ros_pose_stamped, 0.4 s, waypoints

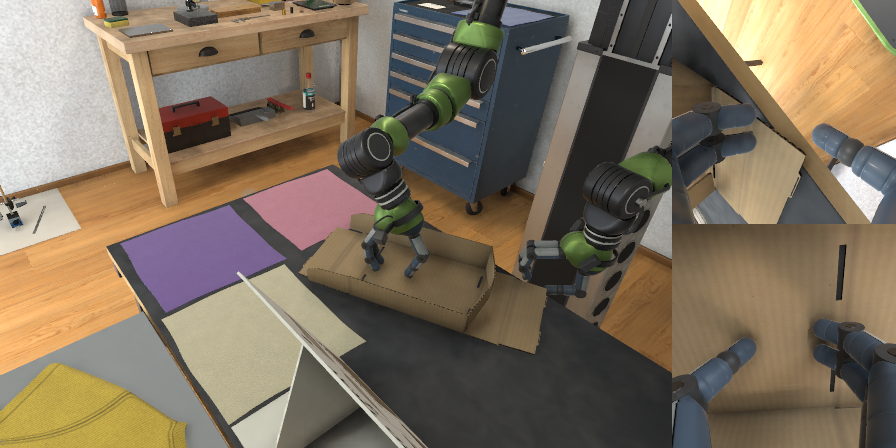R 497 -8 20, 0 0 -100, 55 -83 0, 46, tips 0 -32 146, 12 31 147, -12 31 147. L 279 150 0, 39 -44 -81, -54 60 -59, 40, tips 0 29 130, 12 -28 131, -12 -27 130. Base. Camera 962 540 617, -43 -70 -58, -86 51 1
right_pose: {position: {x: 0.4970, y: -0.0081, z: 0.0197}, orientation: {x: -0.958, y: -0.288, z: -0.001, w: 0.000}}
right_gripper: {position: 0.0456}
right_thumb: {thumb_x: 0.0000, thumb_y: -0.0315, thumb_z: 0.1457}
right_index: {index_x: 0.0115, index_y: 0.0312, index_z: 0.1466}
right_middle: {middle_x: -0.0115, middle_y: 0.0311, middle_z: 0.1467}
left_pose: {position: {x: 0.2795, y: 0.1499, z: -0.0003}, orientation: {x: -0.339, y: 0.888, z: -0.291, w: 0.110}}
left_gripper: {position: 0.0398}
left_thumb: {thumb_x: 0.0000, thumb_y: 0.0292, thumb_z: 0.1297}
left_index: {index_x: 0.0115, index_y: -0.0278, index_z: 0.1305}
left_middle: {middle_x: -0.0115, middle_y: -0.0274, middle_z: 0.1304}
base: {forward: 0.0000, left: 0.0000, turn_left: 0.000}

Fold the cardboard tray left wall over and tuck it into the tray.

right_pose: {position: {x: 0.4953, y: -0.0091, z: 0.0077}, orientation: {x: -0.957, y: -0.289, z: 0.002, w: 0.000}}
right_gripper: {position: 0.0532}
right_thumb: {thumb_x: 0.0000, thumb_y: -0.0358, thumb_z: 0.1472}
right_index: {index_x: 0.0115, index_y: 0.0338, index_z: 0.1474}
right_middle: {middle_x: -0.0115, middle_y: 0.0348, middle_z: 0.1474}
left_pose: {position: {x: 0.2816, y: 0.1506, z: -0.0014}, orientation: {x: -0.339, y: 0.888, z: -0.290, w: 0.110}}
left_gripper: {position: 0.0396}
left_thumb: {thumb_x: 0.0000, thumb_y: 0.0295, thumb_z: 0.1297}
left_index: {index_x: 0.0115, index_y: -0.0277, index_z: 0.1305}
left_middle: {middle_x: -0.0115, middle_y: -0.0277, middle_z: 0.1305}
